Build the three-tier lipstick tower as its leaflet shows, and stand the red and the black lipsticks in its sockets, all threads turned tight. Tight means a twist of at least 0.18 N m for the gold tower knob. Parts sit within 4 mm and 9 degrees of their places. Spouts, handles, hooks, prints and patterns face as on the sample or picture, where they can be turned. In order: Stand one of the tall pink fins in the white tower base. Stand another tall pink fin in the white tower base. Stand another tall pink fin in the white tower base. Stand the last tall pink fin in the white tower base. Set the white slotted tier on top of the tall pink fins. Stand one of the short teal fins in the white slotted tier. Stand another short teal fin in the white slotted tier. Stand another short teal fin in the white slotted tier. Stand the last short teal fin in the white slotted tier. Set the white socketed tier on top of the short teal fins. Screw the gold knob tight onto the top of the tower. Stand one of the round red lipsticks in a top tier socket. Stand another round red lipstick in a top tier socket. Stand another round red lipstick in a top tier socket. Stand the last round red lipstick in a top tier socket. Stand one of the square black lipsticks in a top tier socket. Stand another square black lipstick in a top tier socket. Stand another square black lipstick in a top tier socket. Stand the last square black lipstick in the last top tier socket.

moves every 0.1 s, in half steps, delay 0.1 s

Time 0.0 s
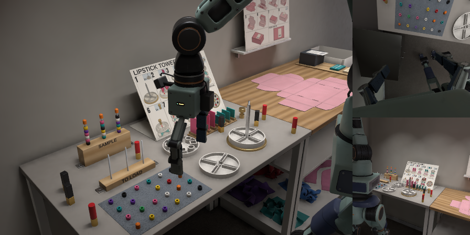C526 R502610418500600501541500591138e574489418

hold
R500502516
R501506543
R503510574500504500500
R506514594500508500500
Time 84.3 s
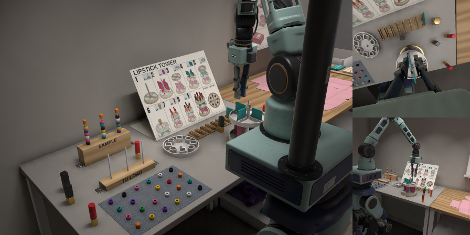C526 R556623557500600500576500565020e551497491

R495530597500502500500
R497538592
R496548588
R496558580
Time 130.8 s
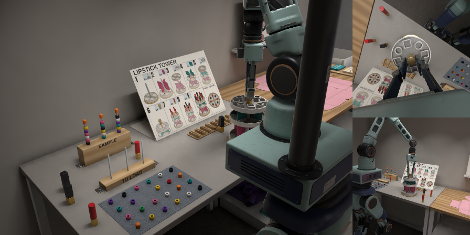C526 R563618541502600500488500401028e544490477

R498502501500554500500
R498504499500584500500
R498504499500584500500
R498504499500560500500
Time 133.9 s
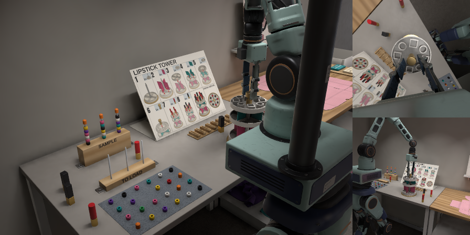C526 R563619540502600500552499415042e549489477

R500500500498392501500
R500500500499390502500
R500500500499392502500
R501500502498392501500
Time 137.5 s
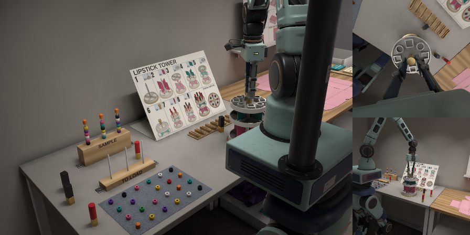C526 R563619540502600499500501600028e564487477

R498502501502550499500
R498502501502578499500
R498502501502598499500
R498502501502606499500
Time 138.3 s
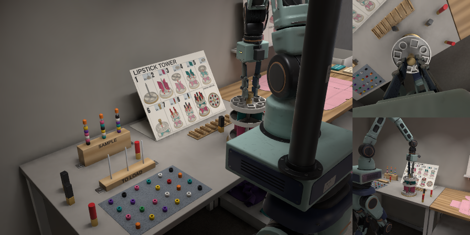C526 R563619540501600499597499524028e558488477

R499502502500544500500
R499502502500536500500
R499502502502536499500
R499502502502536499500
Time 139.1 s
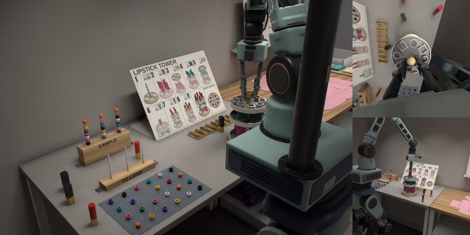C526 R563619540501600500581499441028e553488477

R500502500499608498500
R500502500500608500500e466508503
R500502500499608498500
R500502500499608498500
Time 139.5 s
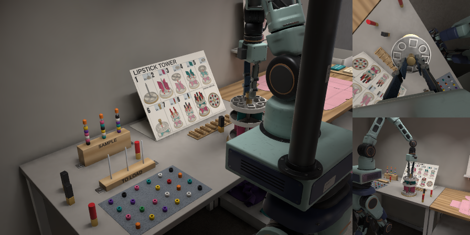C526 R563619540501600499514499401028e546490477

R500502500499598498500
R500502500499568498500
R500502500499546498500
R499502498500538500500
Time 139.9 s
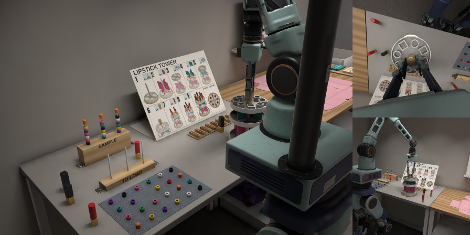C526 R563619541501600499460500409028e541491477

R499504498500536500500
R499504498500536500500
R499504498499550498500
R499504498499578498500
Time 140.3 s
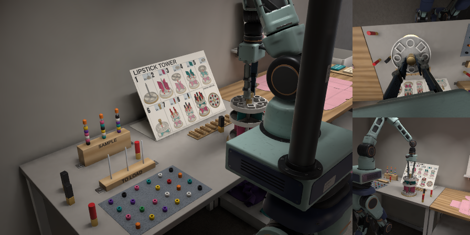C526 R563619541501600499433500426028e538492478

R498504499501578498500
R498504499501546498500
hold
R498504499500500500500
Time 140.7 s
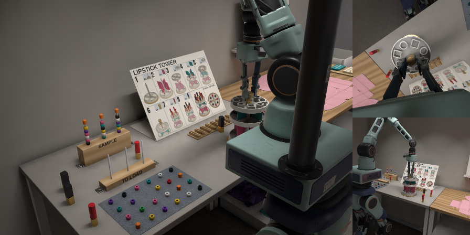C526 R563619541501600500411501455028e534494477

hold
hold
R500500500500500500500
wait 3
R500500500500500500513
hold
hold
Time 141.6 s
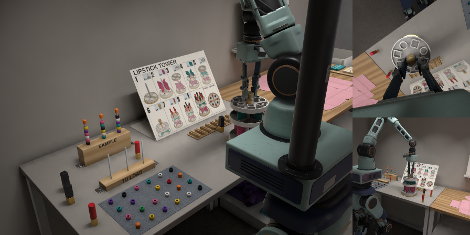C526 R563619541501600500410501456035e534494477

hold
R500500500500484500500
R499502498500442500500
R499502498500406500500
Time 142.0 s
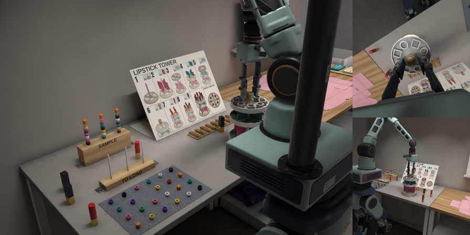C526 R563619541502600500421501439042e536493477

R500500500498394501500
R500500500498394501500
R500500500499392502500
R500500500501392502500
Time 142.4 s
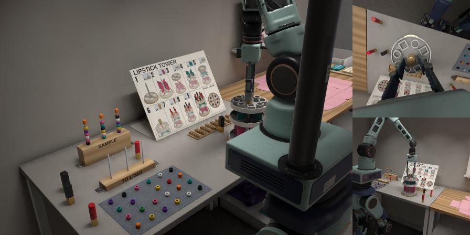C526 R563619540502600499489499401042e544490477

R500500500501390502500
R500500500498392501500
R500498500498390501500
R500498500499390502500
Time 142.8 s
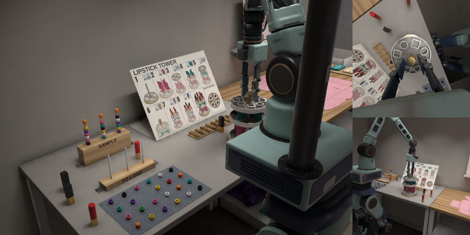C526 R563619540502600499565498424042e550489477

R500500500499390502500
R501500502500392500500
R500500500500392500500
R501500498498390501500
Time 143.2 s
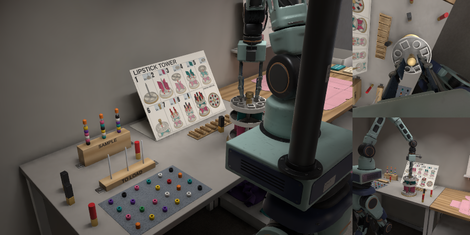C526 R562619541502600500600498496042e556488477

R502500499498390501500
R501500502499390502500
R500500500499390502500
R500500500498390501500
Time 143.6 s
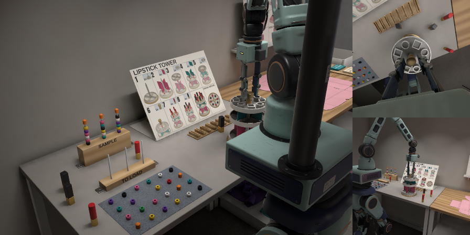C526 R563619540501600499570500571042e560487478

R500500500500392500500
R500500500500392500500
R500500500498394501500
R500500500498390501500
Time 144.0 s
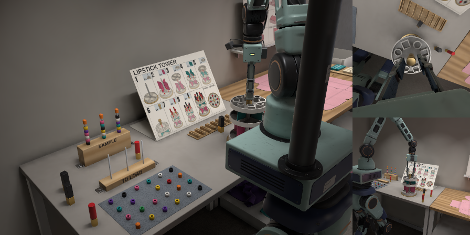C526 R563619540502600500497500600042e564487478

R500500500498390501500
R502500499498392501500
R500500500498390501500
R500500500499404502500
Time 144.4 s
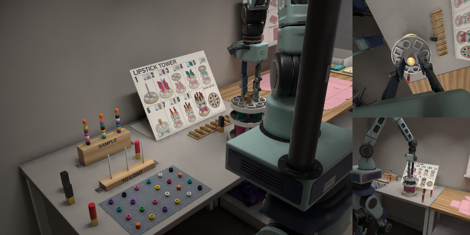C526 R563619541502600499425502566042e568487478

R500500500499444502500
R502500499500484500500
hold
R500500500500502500460
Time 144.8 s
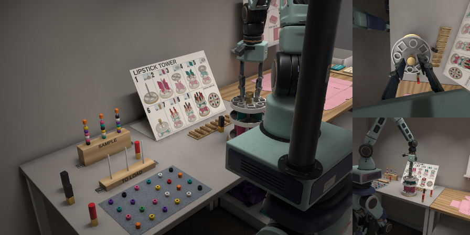C526 R563619540502600499411502545042e570487478

R500500500500500500460
R500500500500500500460
hold
hold
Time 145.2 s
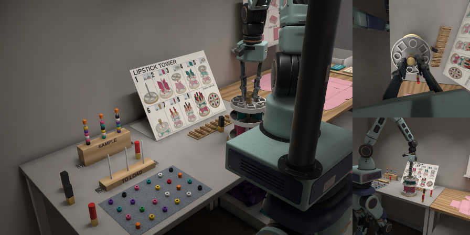C526 R563619541501600500411502545029e570487478

hold
R500500500500514500500
R500500500500552500500
R499500498502586499500
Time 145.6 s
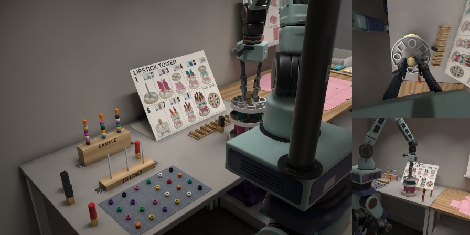C526 R563619541501600499420502559028e569487478

R499500498502602499500
R500500500502604499500
R500500500502604499500
R498500501502602499500
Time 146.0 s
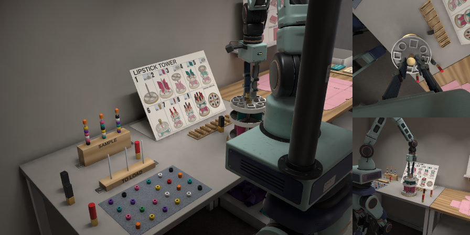C526 R563619540501600499484501599028e565487478

R498500501502604499500
R498500501502606499500
R498500501504602499500
R498500501503594497500
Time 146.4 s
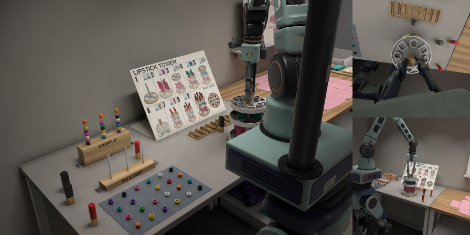C526 R563619540501600499558500581028e561487478

R498500501501570498500
R498500501502546499500
R498500501502534499500
R498500501502534499500
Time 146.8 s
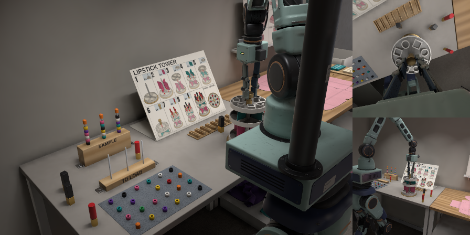C526 R563619540501600499586499552028e559488478

R499500502500536500500
R499500502500542500500
R499500502502568499500
R498500501502584499500
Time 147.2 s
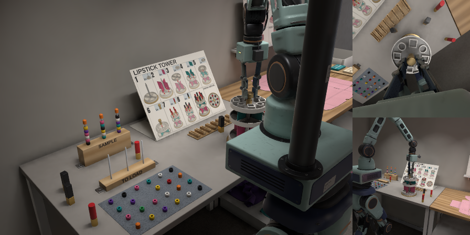C526 R563619540501600499599499517028e557488478

R499500502502568499500
R499500502500546500500
R499500502500536500500
R499500502501534498500
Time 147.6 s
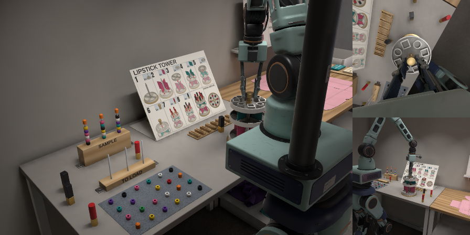C526 R563619540501600499597499476028e555488478

R498500501501534498500
R499500502502544499500
R501500502500568500500
R498500501500586500500
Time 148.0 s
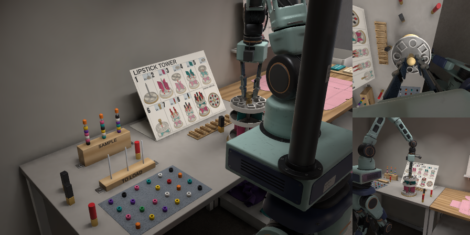C526 R563619540501600499582498443028e553488478

R498500501502582499500
R500500500502562499500
R500500500500540500500
R500500500500526500500
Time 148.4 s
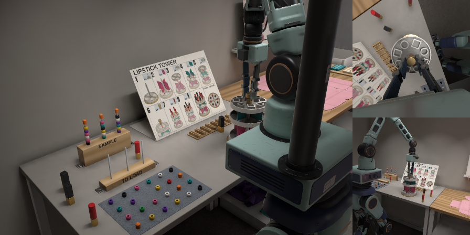C526 R563619540501600499546499411028e550489477

R500500500500520500500
R500500500500520500500
R500500500500520500500
R500500500500520500500
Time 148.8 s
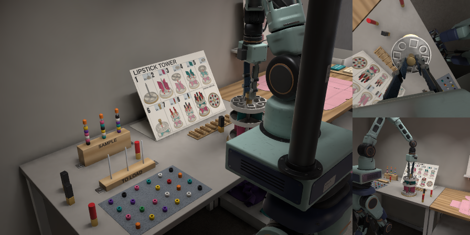C526 R563619540501600499532499405028e549489477

R500500500500522500500
R500500500500494500500
hold
hold
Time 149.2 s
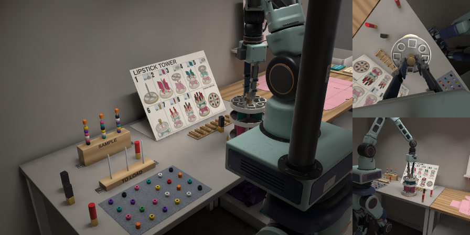C526 R563619540501600499531499405028e549489477

hold
hold
R500500500500520500500
R500500500500538500500
R500500500500546500500
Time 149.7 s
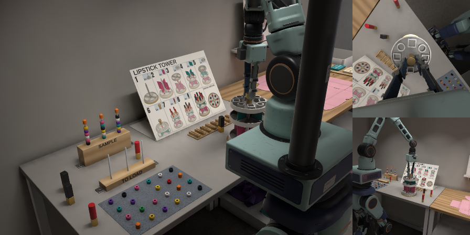C526 R563619540501600499518499402028e548489477

R500500500500546500500
R500500500500528500500
hold
hold
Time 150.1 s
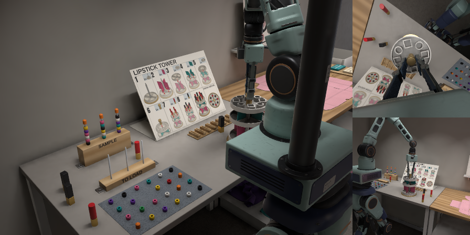C526 R563619540501600499497499400028e546490478

R500500500500512500500
R500500500499520498500
R500500500499514498500
R500500500500506500500
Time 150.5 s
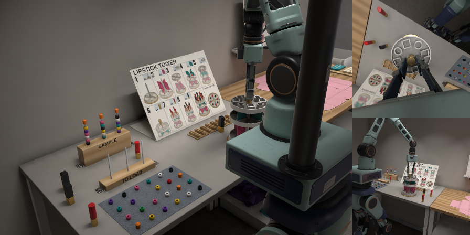C526 R563619541502600499489500401028e545490477

hold
hold
R500500500500502500514
hold
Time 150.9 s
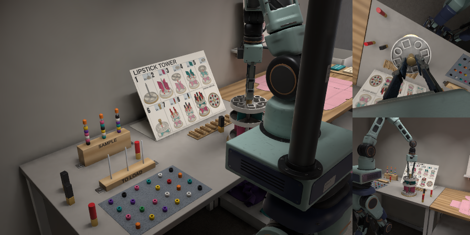C526 R563619541501600500488500401031e545490478

hold
hold
R500488500
R500464500
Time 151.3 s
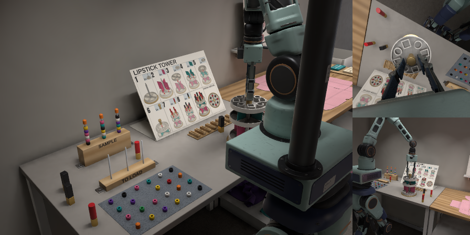C526 R563619541501600499487500401042e546490477

R510454516500494500500
R529462546500482500500
R542482574500472500496
R549506582500466500500
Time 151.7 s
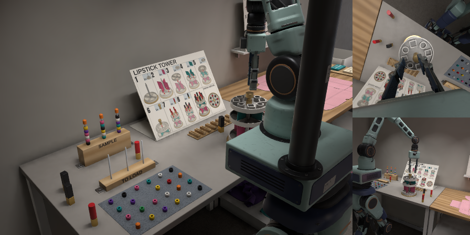C526 R568611549501600500499500400042e548490480

R549522584501464502492
R549532584501464502500
R548538580502464501500
R546546579502462499500
